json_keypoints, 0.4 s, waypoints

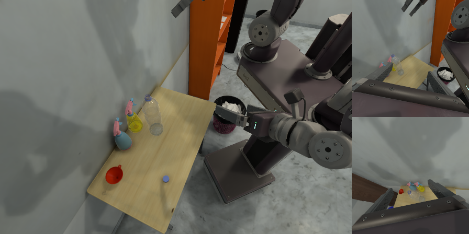R 348 -386 607, 82 -4 -58, -30 -88 -37, 110. L 327 53 505, 12 -84 -52, -94 8 -34, 110. Camera 591 296 943, -17 -54 -82, -93 36 -5
{"right": {"points": [249.9, -381.1, 676.6, 367.5, -328.5, 631.4, 328.1, -442.6, 583.1]}, "left": {"points": [311.9, 153.8, 567.8, 265.9, 57.6, 482.6, 387.5, 47.6, 527.4]}}

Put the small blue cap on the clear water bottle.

{"right": {"points": [249.8, -381.5, 667.1, 367.3, -328.9, 622.0, 328.0, -443.0, 573.7]}, "left": {"points": [312.1, 153.6, 557.5, 266.0, 57.4, 472.3, 387.7, 47.4, 517.1]}}
